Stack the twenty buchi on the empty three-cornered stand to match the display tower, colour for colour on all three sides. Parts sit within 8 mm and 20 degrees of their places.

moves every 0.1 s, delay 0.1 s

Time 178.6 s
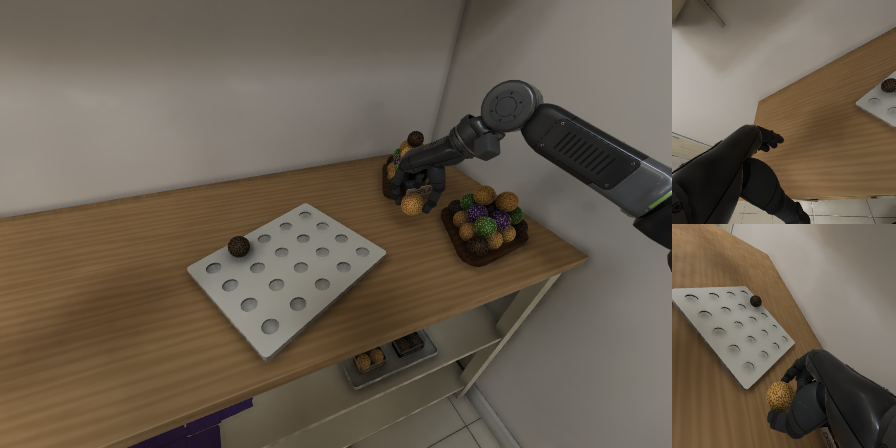C539 R543575365500600500411500545026t515518624i515571625m507546563r490542556l478542551e610547295 L412549274500600500568500427096t515512623i521394624m504394625r487393622l472396602e366525214 E485533

R554491510500502500500e510498489
R554492509499502500500e508500490
R554494509499503500500e506500493
R550499509500502499500e504500496
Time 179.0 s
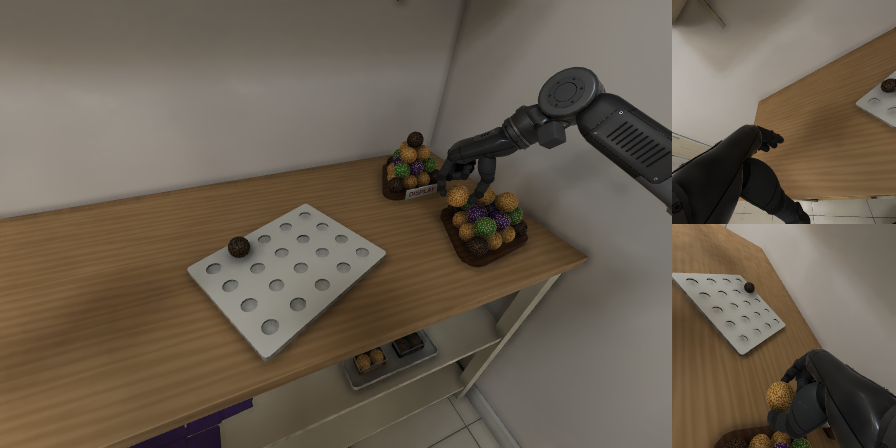C539 R563573369499600500412499547026t515518624i515571625m507546563r490542556l478542551e613548292 L412550274500600500568500427096t515512623i521394624m504394625r487393622l472396602e366525215 E485533

R546506508500502499500e503501497
R533515505500502499500e504505495
R518520503e504506494
R507518501
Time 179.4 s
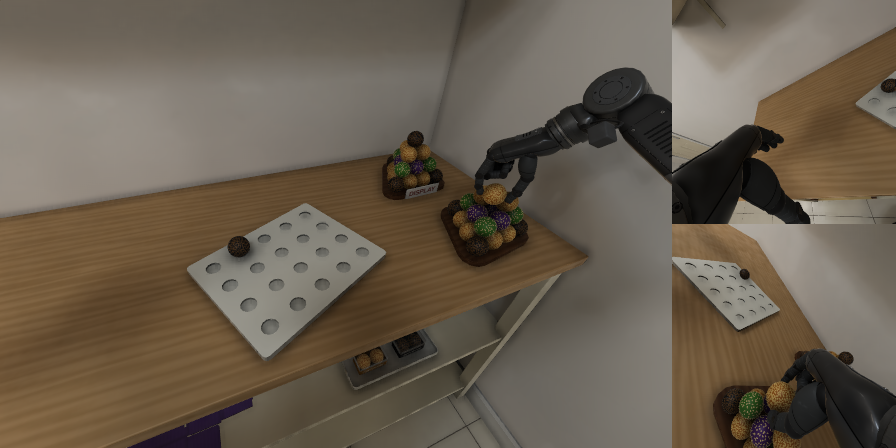C539 R582576372499600500414500550026t515518624i515571625m507546563r490542556l478542551e615549290 L412550274500600500568500427096t515512623i521394624m504394625r487393622l472396602e366525214 E485533

R502510500
hold
R499500499501501500500
hold
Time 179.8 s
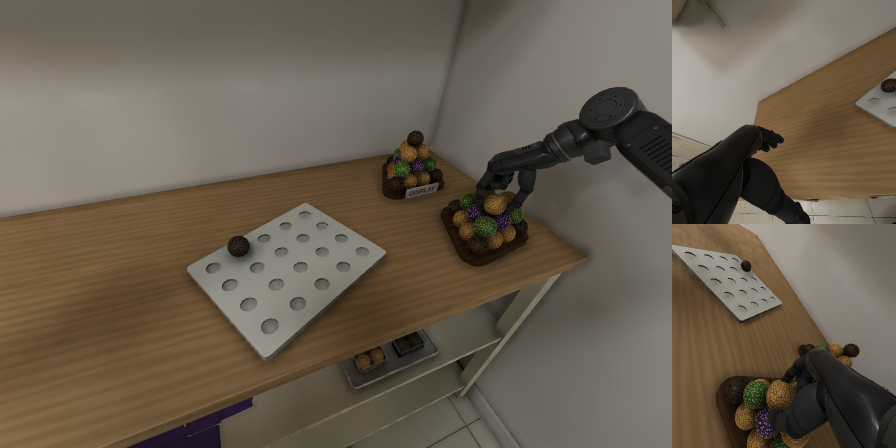C539 R584582372500600500414500550026t515518624i515571625m507546563r490542556l478542551e616550289 L412550274500600500568500427096t515512623i521394624m504394625r487393622l472396602e366525215 E485533

R499499499500500500500
hold
R499498500
hold
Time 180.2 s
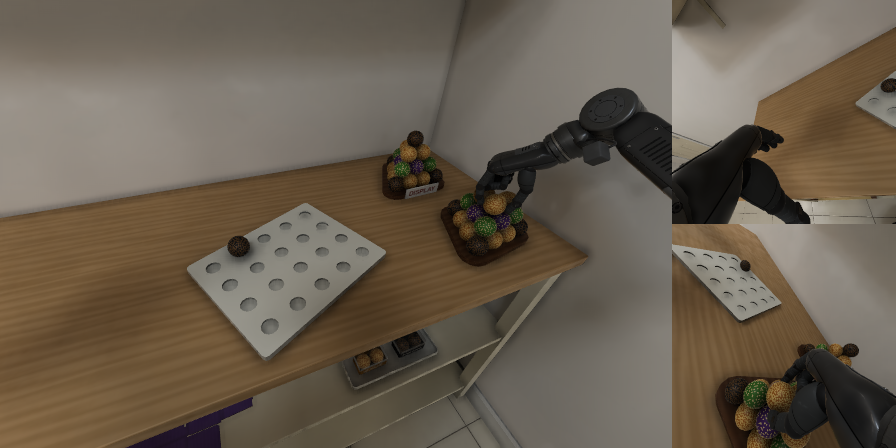C539 R584582372500600500414500551026t515518624i515571625m507546563r490542556l478542551e616550289 L412550274500600500568500427096t515512623i521394624m504394625r487393622l472396602e366525215 E485533

hold
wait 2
R499499499
R498499499
hold
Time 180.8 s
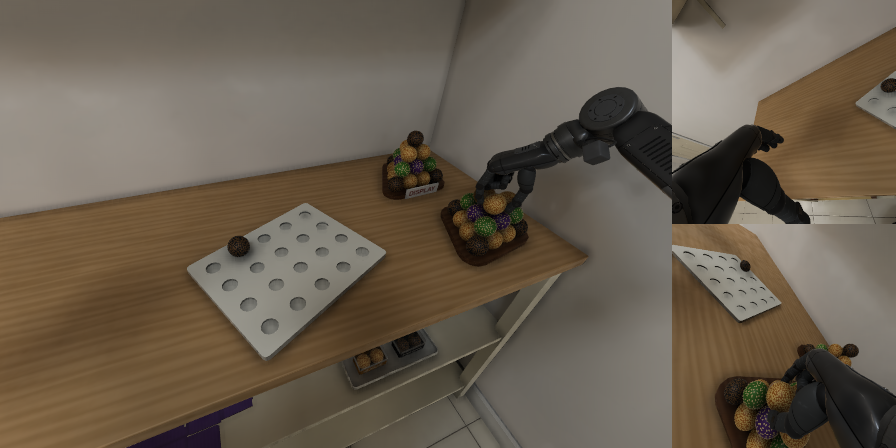C539 R584581373500600500414500551026t515518624i515571625m507546563r490542556l478542551e616550289 L412550274500600500568500427096t515512623i521394624m504394625r487393622l472396602e366525215 E485533

hold
hold
R500501500t500504499i500496499
R501504501t500501500i500499500
R501503500t500499500i500501500
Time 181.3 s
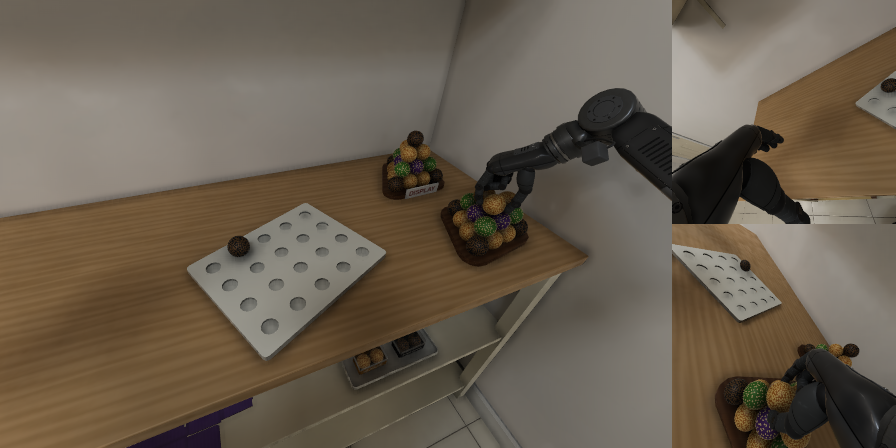C539 R584582373500600500414500551026t515517624i515572625m507546563r490542556l478542551e616550289 L412550274500600500568500427096t515512623i521394624m504394625r487393622l472396602e366525215 E485533

Rt500499500i500502500
Rt500498500i500502500
R499497499t500497500i500502500
R499490499t500493500i500509500m500499504r500500503l500499503
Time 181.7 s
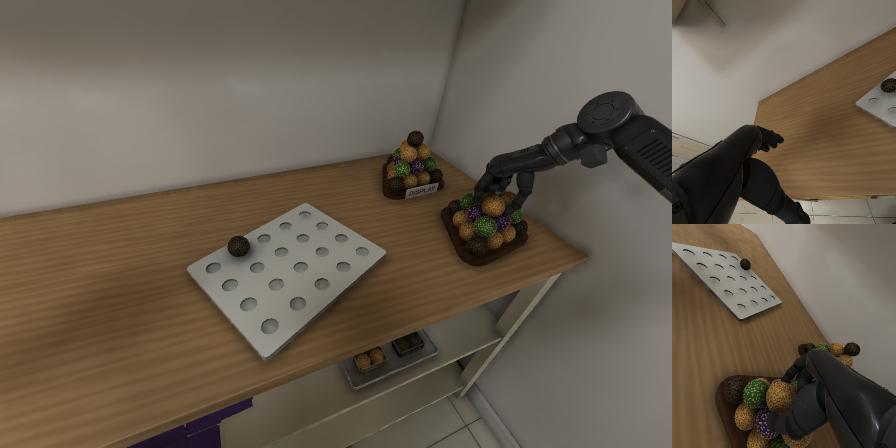C539 R584583373500600500414500551030t515515624i515574625m507546563r490542556l478542551e616551289 L412550274500600500568500427096t515512623i521394624m504394625r487393622l472396602e366525215 E485533

R496483499i500510500m500498507r500499504
R486478498500499500500t500497500m500498507r500497504l501498505
R473478496500498500500m500500506r500499505l500499503
R459486495500497500500m500500505r500500504l500500503
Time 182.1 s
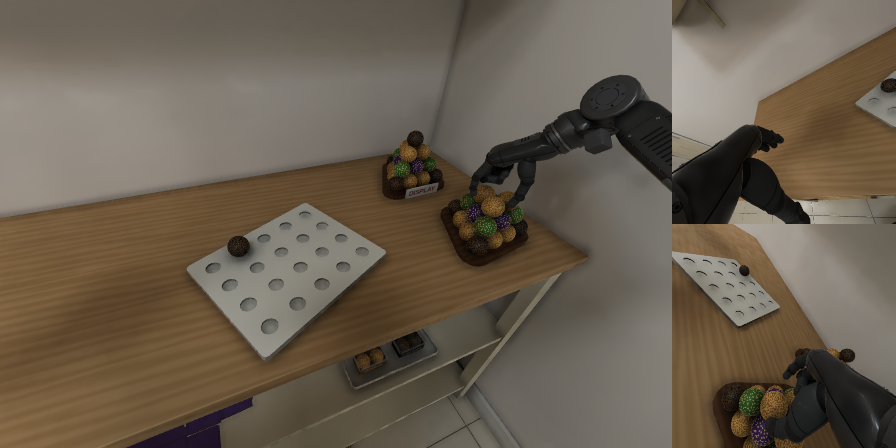C539 R580576372500600500413500550039t515509624i515584625m507543570r490540561l478540555e615549290 L412550274500600500568500427096t515512623i521394624m504394625r487393622l472396602e366525215 E485533

R449495494500496500500r500501503l500500502e493495508
R445502493500495500500r500500502e491498510
R444505493500495500500r500500502l501500501e489499512
R445507493500496500500l501500501
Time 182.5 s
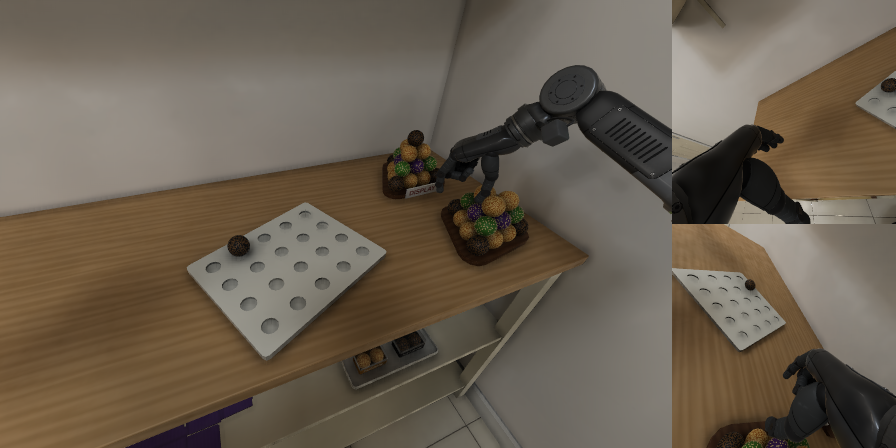C539 R559575370500600500410500545039t515509624i515584625m507543574r490540565l478540558e612547294 L412549274500600500568500427096t515512623i521394624m504394625r487393622l472396602e366525215 E485533

R445507493500496500500r500500501
R445506493500496501500l500499501
R445507493500495501500
R445507493501495500500
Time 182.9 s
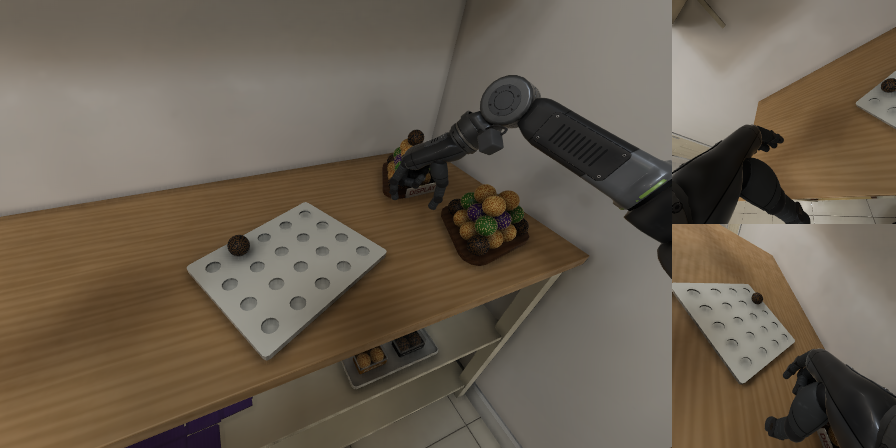C539 R536578368500600499408500539039t515509624i515584625m507543574r490540566l478539559e605548300 L412549274500600500568500427096t515512623i521394624m504394625r487393622l472396602e366525214 E485533

R444506492501495500500e475498518
R446506493500496500500e472497518
R446506493500496501500e470498518
R446507492500496501500
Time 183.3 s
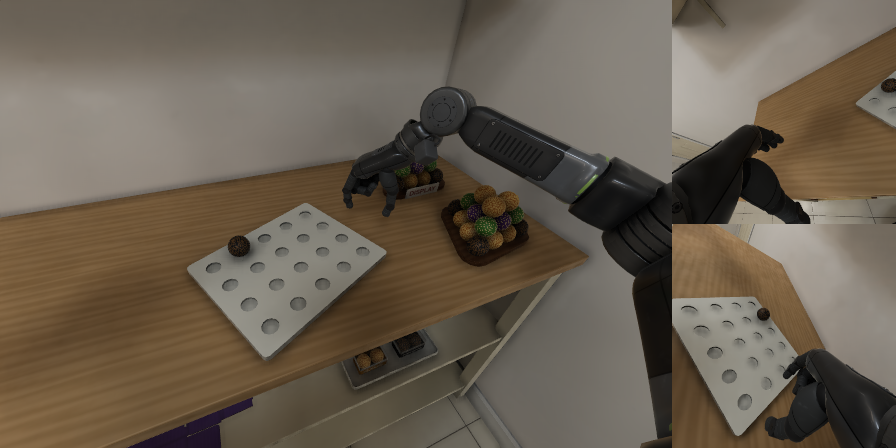C539 R513581365501600500405501533039t515509624i515584625m507543574r490540566l478539559e595548308 L412550274500600500568500427096t515512623i521394624m504394625r487393622l472396602e366525215 E485533

R446507493500496500500
R446506493501496500500
R445507493501495500500e459499514
R446506492500495501500e458499512
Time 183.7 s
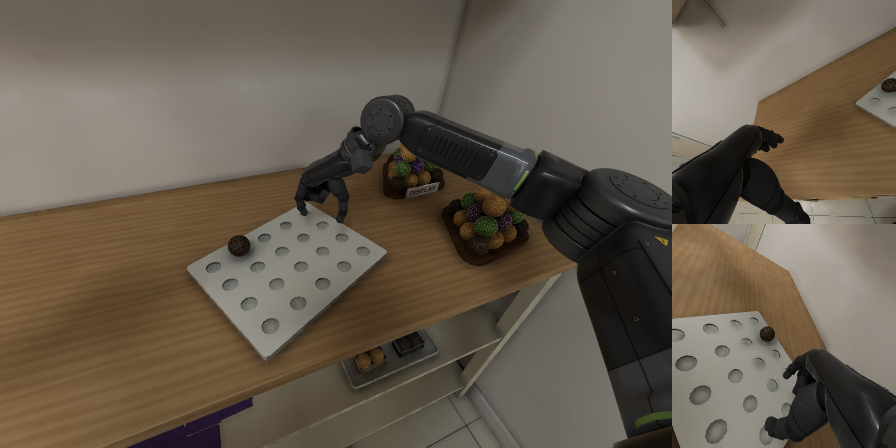C539 R490584362500600500404500527039t515509624i515584625m507543574r490540566l478539559e580548316 L412549274500600500568500427096t515512623i521394624m504394625r487393622l472396602e366525214 E485533

R446506493500496501500e456500510
R446507493501496500500
R448506493501496500500
R452505493500496501500
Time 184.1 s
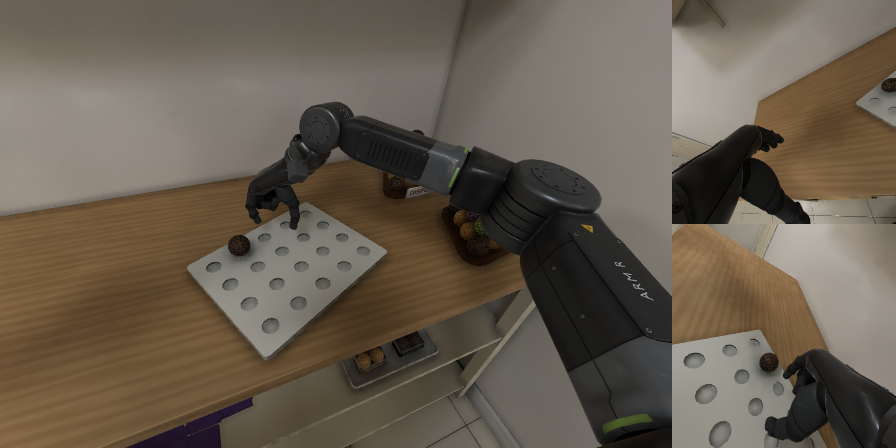C539 R467588360501600500402501520039t515509624i515584625m507543574r490540566l478539559e561548320 L412549274500600500568500427096t515512623i521394624m504394625r487393622l472396602e366525214 E485533

R459505494500496501500
R469503495501496501500
R479502497
R490500499e489497498
